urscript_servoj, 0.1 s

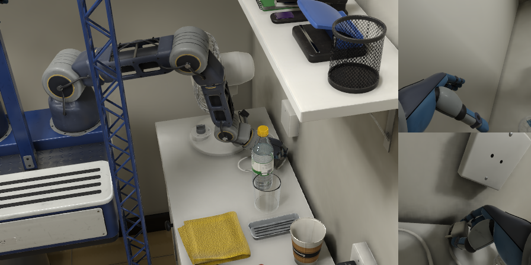R joints 110 70 14 102 3 -44 17, 144 -731 30, 29 -38 -88, -56 -81 16, 17, tips 10 18 104, 15 59 105, 5 37 54, -8 33 50. L joints 41 22 18 136 88 91 -92, 543 65 451, -19 -97 -15, -89 24 -40, 81, tips 13 10 103, 18 -89 104, 3 -89 105, -11 -90 102. Torso joints 644. Camera -1268 -312 1255, 79 -10 -61, -16 -98 -6
servoj([1.9156, 1.2204, 0.2491, 1.7808, 0.0604, -0.7644, 0.2970]) # right
rq_move(200) # right
set_thumb([0.010, 0.018, 0.104]) # right
set_index([0.015, 0.059, 0.105]) # right
set_middle([0.005, 0.037, 0.054]) # right
set_ring([-0.008, 0.033, 0.050]) # right
servoj([0.7168, 0.3852, 0.3072, 2.3807, 1.5401, 1.5953, -1.5977]) # left
rq_move(0) # left
set_thumb([0.013, 0.010, 0.103]) # left
set_index([0.018, -0.089, 0.104]) # left
set_middle([0.003, -0.089, 0.105]) # left
set_ring([-0.011, -0.090, 0.102]) # left
set_torso([0.644])

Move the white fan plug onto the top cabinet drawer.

servoj([1.9187, 1.2225, 0.2499, 1.7854, 0.0342, -0.7809, 0.3150]) # right
rq_move(248) # right
set_thumb([0.016, 0.051, 0.092]) # right
set_index([0.017, 0.029, 0.093]) # right
set_middle([0.005, 0.038, 0.053]) # right
set_ring([-0.008, 0.033, 0.049]) # right
